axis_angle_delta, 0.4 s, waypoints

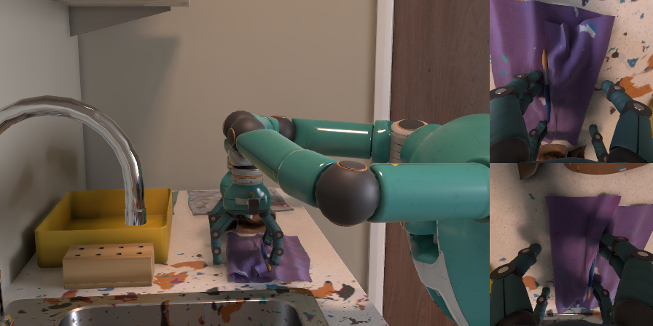R 511 -61 20, 0 1 -100, -100 -1 0, 91, tips 0 -56 146, 12 52 146, -12 52 146. L 515 49 19, 1 0 -100, 100 -1 1, 94, tips 0 56 146, 12 -54 147, -12 -55 147. Base. Camera 637 1159 412, -11 -98 -18, -99 11 -1

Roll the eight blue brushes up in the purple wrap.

right position: 0.0 0.0 -0.3; rotation: -0.11 -0.91 -0.39 0.8; gripper: 8.9; thumb: 0.0 0.3 0.0; index: 0.0 0.1 0.0; middle: 0.0 0.1 0.0
left position: 0.0 0.0 -0.3; gripper: 9.6; thumb: 0.0 0.0 0.0; index: 0.0 -0.1 0.0; middle: 0.0 -0.1 0.0
base: 0.0 0.0 0.0
